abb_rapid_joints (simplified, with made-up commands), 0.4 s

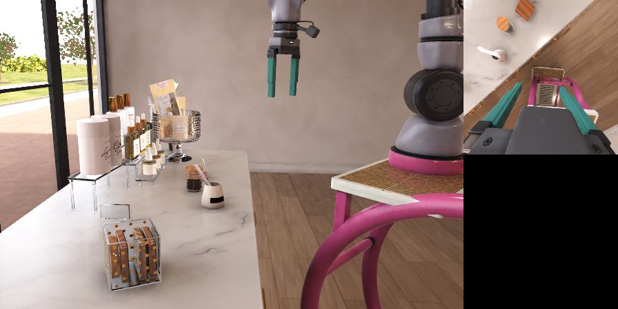R joints -36 1 1 125 -17 62 20, 528 133 282, 0 0 -100, 0 -100 0, 80. Camera -122 953 358, 70 -68 -24, -69 -72 2
MoveAbsJ [-35.6,1.2,1.1,125.5,-16.9,62.4,19.8], v10, fine, tool0;
g_MoveTo 80.0;

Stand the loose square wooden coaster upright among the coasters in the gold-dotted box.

MoveAbsJ [-37.9,11.4,-0.1,122.7,-21.3,49.8,37.2], v200, fine, tool0;
